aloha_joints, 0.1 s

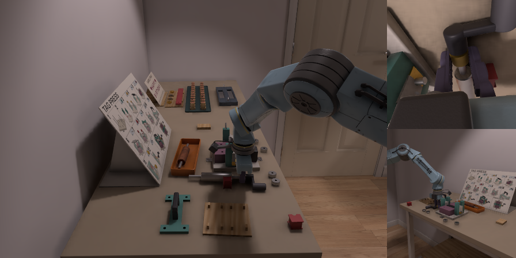R joints -25 65 -37 77 27 58 91, 688 46 20, 5 -3 -100, -77 63 -6, 21. Torso joints 581. Base. Camera 127 605 529, 76 -51 -41, -57 -82 -3
[-0.429, 1.137, -0.652, 1.337, 0.476, 1.011, 1.589, 0.29, 0.581, 0.000, 0.000, 0.000]

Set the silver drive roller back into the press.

[-0.427, 1.134, -0.651, 1.344, 0.479, 1.005, 1.585, 0.24, 0.581, 0.000, 0.000, 0.000]
